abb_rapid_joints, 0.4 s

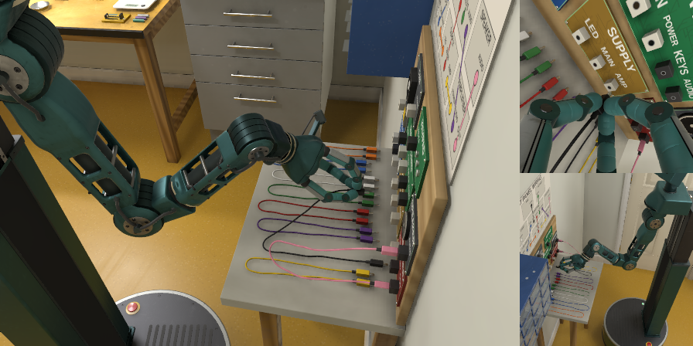R joints -7 9 121 22 -88 68, 573 62 122, 83 -17 -53, 9 -90 43, 6, tips 0 -14 152, 5 3 149, -11 6 152. Torso joints 649. Camera 447 -539 746, -6 72 -69, 100 3 -6
MoveAbsJ [-6.7,8.9,121.4,22.4,-87.8,67.8], vmax, fine, tool0;
g_MoveTo 5.7;
Set_thumb [0.0,-14.2,151.8];
Set_index [5.4,3.1,148.8];
Set_middle [-11.2,6.5,151.8];
Set_torso [648.9];

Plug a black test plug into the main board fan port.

MoveAbsJ [-15.1,19.9,117.4,17.3,-92.5,75.9], vmax, fine, tool0;
g_MoveTo 0.0;
Set_thumb [0.0,-10.4,149.7];
Set_index [5.6,3.3,148.7];
Set_middle [-6.3,3.3,148.7];
